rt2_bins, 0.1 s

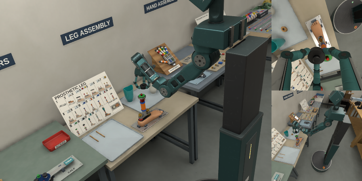R 581 -33 280, 1 0 -100, -58 81 0, 42, tips 0 -30 151, 25 14 152, -25 15 152. Base. Camera -531 983 1119, 66 -56 -50, -70 -70 -14

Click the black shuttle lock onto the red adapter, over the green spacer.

0 126 142 128 127 127 130 208 128 128 128 128 128 128 128 128 128 128 128 128
